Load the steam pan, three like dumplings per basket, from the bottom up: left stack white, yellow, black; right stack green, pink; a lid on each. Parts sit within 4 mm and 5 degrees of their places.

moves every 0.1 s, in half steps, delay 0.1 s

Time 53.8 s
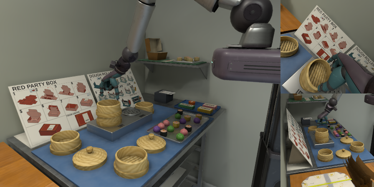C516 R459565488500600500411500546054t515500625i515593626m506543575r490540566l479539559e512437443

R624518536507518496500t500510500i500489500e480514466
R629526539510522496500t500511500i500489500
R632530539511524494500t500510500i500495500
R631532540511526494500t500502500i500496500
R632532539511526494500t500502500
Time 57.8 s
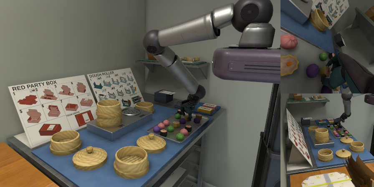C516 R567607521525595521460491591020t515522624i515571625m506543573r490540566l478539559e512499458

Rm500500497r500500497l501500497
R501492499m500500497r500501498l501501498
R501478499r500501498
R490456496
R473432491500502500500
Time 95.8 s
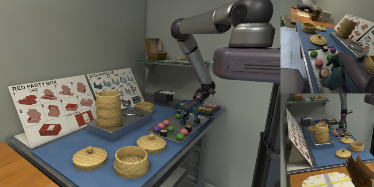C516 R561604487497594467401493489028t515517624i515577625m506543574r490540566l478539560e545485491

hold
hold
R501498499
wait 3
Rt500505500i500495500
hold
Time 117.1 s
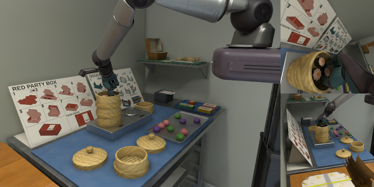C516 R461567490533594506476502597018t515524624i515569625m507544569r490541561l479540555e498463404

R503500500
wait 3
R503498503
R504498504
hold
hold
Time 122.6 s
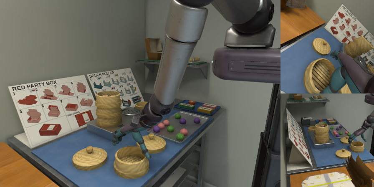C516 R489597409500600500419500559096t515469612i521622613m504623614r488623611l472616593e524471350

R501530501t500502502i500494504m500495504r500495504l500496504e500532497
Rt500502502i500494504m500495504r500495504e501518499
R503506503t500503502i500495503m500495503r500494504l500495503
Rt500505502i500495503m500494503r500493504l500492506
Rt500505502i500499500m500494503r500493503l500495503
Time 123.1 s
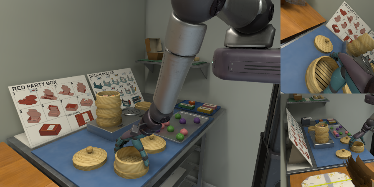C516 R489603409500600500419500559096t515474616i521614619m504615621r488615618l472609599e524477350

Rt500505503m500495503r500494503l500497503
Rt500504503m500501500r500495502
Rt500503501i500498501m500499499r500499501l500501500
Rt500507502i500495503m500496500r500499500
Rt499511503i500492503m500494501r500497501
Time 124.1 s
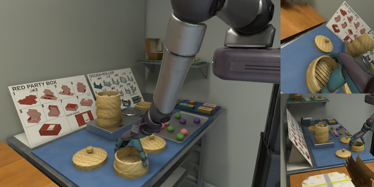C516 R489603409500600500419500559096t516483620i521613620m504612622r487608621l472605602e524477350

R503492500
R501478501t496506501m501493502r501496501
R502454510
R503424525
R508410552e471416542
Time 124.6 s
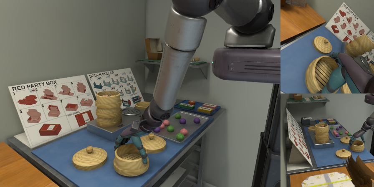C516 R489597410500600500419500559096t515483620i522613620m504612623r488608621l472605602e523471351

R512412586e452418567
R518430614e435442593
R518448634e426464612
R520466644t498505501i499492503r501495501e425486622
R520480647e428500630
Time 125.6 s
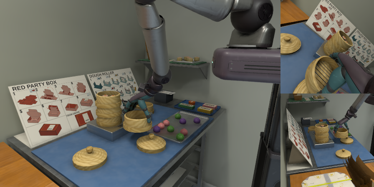C516 R494582459500600500419500559096t515482619i521612620m504611623r488607621l472605602e500462391

R503496650e486514633
R497496650e494510627
R487494649e504508629
R479494649e511508624
R469494645e516508616
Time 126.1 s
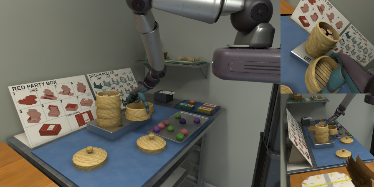C516 R493582489500600500419500559096t515482619i521612620m504611623r488607621l472605602e497464419

R460498642e520514609
R456504638e525522604
R460514620e524530590
R469524593e520540569
R480524556
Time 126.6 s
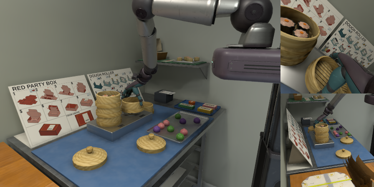C516 R484583517500600500419500559096t515482619i521612620m504611623r488607621l472605602e501467442

R491518527
hold
hold
hold
Rt499505501i498493502m500493501
hold
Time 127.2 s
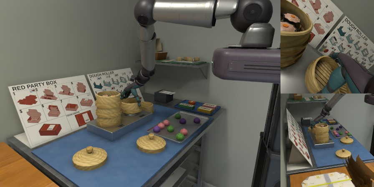C516 R482586522500600500419500559096t515482619i521612620m504611623r488607621l472605602e503472447

hold
R500498497
hold
hold
hold
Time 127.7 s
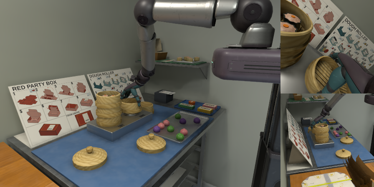C516 R482586522500600500419500559096t516482619i521612620m504611623r488607621l472605602e503472447

hold
R503502500
R506508500
R506514500
R503518500
R501518499
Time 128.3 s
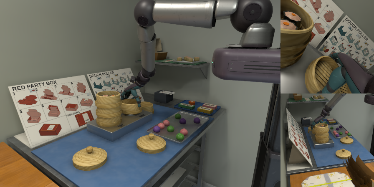C516 R483588522500600500419500559096t516482619i521611620m504611623r488607621l472605602e503473448

R501514499
R501508499
hold
hold
Rt497506502r501496502
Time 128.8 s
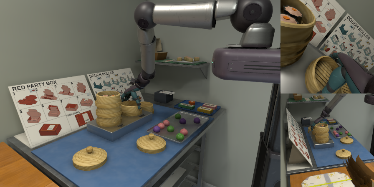C516 R482590522500600500419500559096t515481619i521612620m504611623r488607622l472605602e503475448

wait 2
R503498500t499503501i500497501m500497501r500497500
Rt501500500i500499500m500499500r500500499
R503496500t499498499i500502499m500502499r500502499l500502498
R503492500t500496498i500504497m500504497r500504498l500504497
R501486499t501493496i500509494m500508494r501510494l499513490
R501480499t502493495m500509494r500513491l500510492
R501462499t499496497i500504498m500506496r500508494l500507494
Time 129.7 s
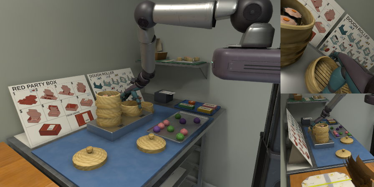C516 R483589522500600500419500559096t516474616i521619615m504618618r488615617l471614595e503474448

R503446500r500505497
R503440500r500502499e500454489
R501446499e500462489
R501464499
hold
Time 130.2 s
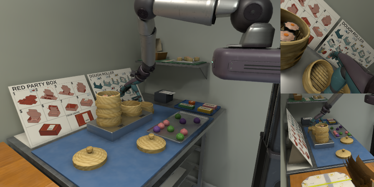C516 R482579522500600500419499559096t515472614i521621614m504622615r488622612l471618591e503467446

R503492500
hold
hold
Rm500499500
Rt500503502i498496503m500485503r500491503l500499501
Rt502508506i496491507m500445494r499457504l501478513
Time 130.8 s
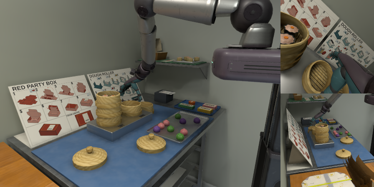C516 R483578522500600500419500559096t515472614i521621615m504621616r488622612l471618591e503465446

Rt501512507i495487508m501431474r501426480l505442511
Rt501512506i496488506m502447461r502435455l507427481
Rr503467454l505449456
Rt499504502m501494487r501493475l502482462
Rm501498493l501499485
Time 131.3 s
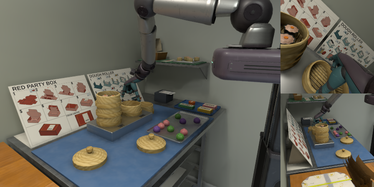C516 R483578522500600500419500559073t516487623i515606624m506544580r490540569l478539565e503465446

Rm501499495r500500498l501500498
R510500493t499513502i500489502r500500499l501500497
R525502483500498500500t500514502
R547504468503490500500t500513501i500487501
R568508452507482501500i500489500e491510480
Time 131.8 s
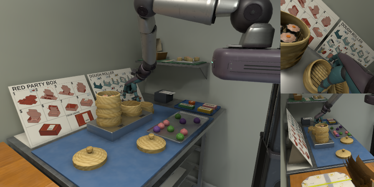C516 R486578520500600500418500558052t515501626i515593626m507543575r490540567l479539560e503465445

R585510440510474501500i500490500e490520479
R596512435511468503500t500503498i500490499e487530476
R602512432514464503500t500508500i500491500
R602512432516462504500t500511500i500495500
R603516430516462504500t500501500
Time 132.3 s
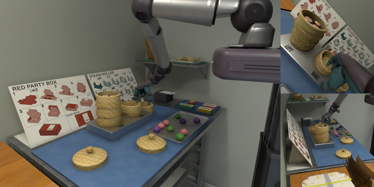C516 R502580509498600508409495541037t515509625i515578625m507543575r490540567l479539560e501468441

R603518430514462503500t500504499i501493499m500500498r500500498l500500499e500560508
R602524432513462504500t500503500i500499500m500500499r500500499e503568514
R601530433513462504500t500504500e509582520
R596540435513462504500t500502500i500499500e513592521
R591552437514462503500t500502500i500501500r500500501
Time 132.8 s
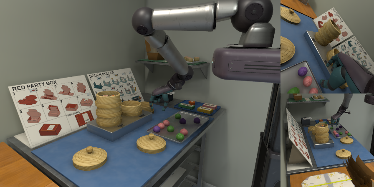C516 R524586494491598518401489512029t515515624i515575625m507543574r490540565l479539559e502484443

R581564445513464501500
R568576455511468503500
R552580466509474503500
R532576478
R517564488
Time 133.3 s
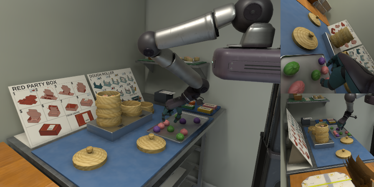C516 R537600485485596523401488490028t515517624i515577625m507543574r490540566l479539559e508504447

R507550496
R504534499500498500500
R501518499
R501508499
hold
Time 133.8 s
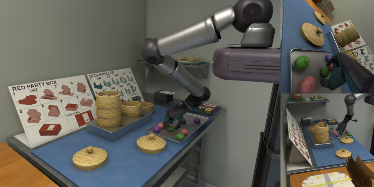C516 R537608484485596523402487488028t515517624i515577625m507543574r490540566l479539559e510509448

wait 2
Rt500505500i500495500
hold
Rt500505500i500495500
Rt500504500i500495500
Rt500504500i500495500
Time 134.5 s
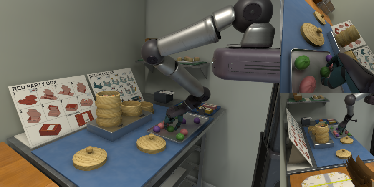C516 R537608484485596523402487488021t515522625i515571626m507543574r490540566l479539559e510509448

Rt500503499i500497499r500500499
Rt500504499i501496499m500500498r500500497l500501498
Rt500506499i501494499m500500497
Rm500500497r500500497l501500497
Rm500500497r500501498l501500498
R501494499e496500493
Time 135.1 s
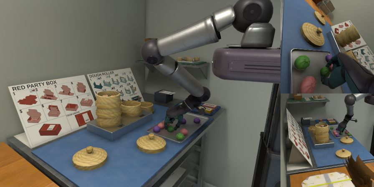C516 R537608484485596523402487488019t515523624i515570625m507543570r490540562l479540556e510509448

R501482499e494494492
R497460503e487480490
R492434509500496500500
R475416520500490500500
R453408535500484500500
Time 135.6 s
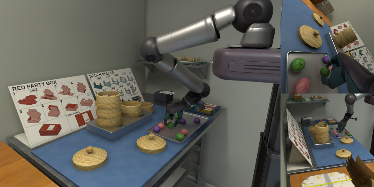C516 R536599486485596523402488486018t515523624i516569625m507543569r490541562l479540556e507504446

R432412551500478500500
R416422561500474500500i500496499m500500499r500501499l500500499e480448483
R405436570500472500500e486456489
R398450574501472501500e491470495
R395460577501472501500
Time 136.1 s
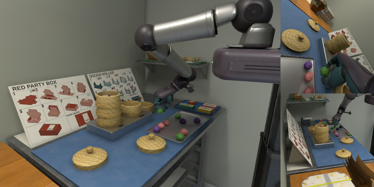C516 R519584498481596519406488469018t515523624i515569625m507543568r490542561l479540555e503494444

R394466578501474501500
R393472580500474500500
R391476578500474500500e515498536
R391482578501472501500
R391490578501472501500
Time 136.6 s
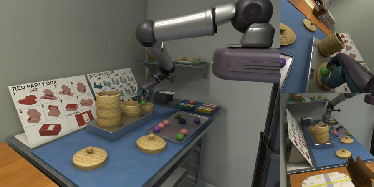C516 R496579514478596515413488452018t515524624i515569625m507543568r490542561l479540555e505491449

R400510573501476501500
R414536564501480501500
R439556546501488501500
R465562525
R486558509
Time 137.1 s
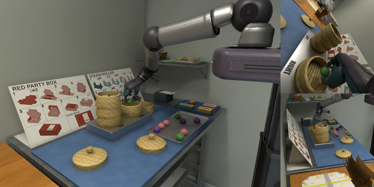C516 R479586526476596512420488441017t515524624i515569625m507543568r490542561l479540555e513498461

R497550500
R501536499
hold
hold
R501500499
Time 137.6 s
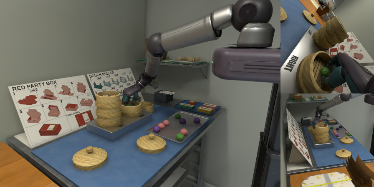C516 R479593526476596513420487441017t515524624i515569625m507543568r490542561l479540555e516502463

hold
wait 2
Re503480514
Re506464525
Re511452535
Re513450535
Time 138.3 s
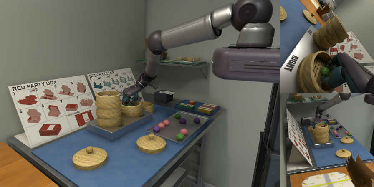C516 R479593526475596513420487441017t515524624i515569625m507543568r490542561l479540555e516500465

Re518450536
Re522452538
Rt501502500i500498500e523460536
R501496499t500501500i500499500
R501494499t500498500i500502500e513480518
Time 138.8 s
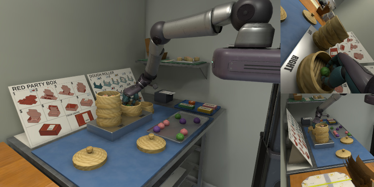C516 R479593526475596513420487441018t515523624i515569625m507543568r490542561l479540555e520490472

Rt500496500i500504500
R501486499t500494500i500507500m500500501r500500501l500500501
R501468499m500500503r500500502l500500502
R507444498m500500505
R523416500496504499500r500500502l500500502
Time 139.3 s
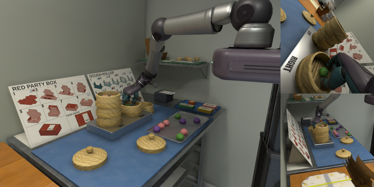C516 R479590526475596513420487441027t515518625i515576625m507543570r490542562l478540556e521486474

R551410502491510497500m499500503r500500502
R585428504483520495500l500500502
R612460505477530492500r500499501
R627488506473536491500r500499501
R632504507472538489500r500499501
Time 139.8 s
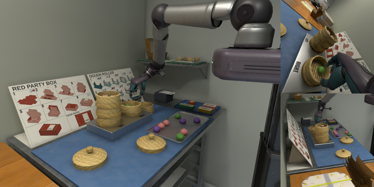C516 R493577527479598507414485452028t515517625i515577625m506543574r490541565l478540559e521472474

R632514507472540489500l501499501
R633520509470540491500
R633522509470540491500
R633526509470540491500
R632528507472538489500
